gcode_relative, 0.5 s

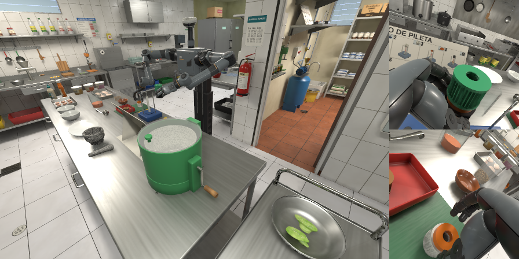R 523 -311 79, 1 1 -100, 35 -94 -1, 66, tips 17 5 124, 27 88 125, 6 88 124, -13 40 63. L 586 201 273, 15 -80 -58, -98 -18 0, 49, tips 17 -13 123, 26 -79 125, 6 -78 125, -14 -43 56. Base. Camera 1234 1223 656, -60 -61 -51, -70 71 -3

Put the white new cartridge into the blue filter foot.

T1 G91 G1 X-28.7 Y-6.4 Z5.9 A7.7 B-21.3 C-3.5 S68.0
T1 M100 (thumb) 0.0 1.1 0.0
T1 M100 (ring) 0.2 0.0 2.1
T2 G91 G1 X0.0 Y0.0 Z0.0 A0.0 B0.0 C0.0 S34.0
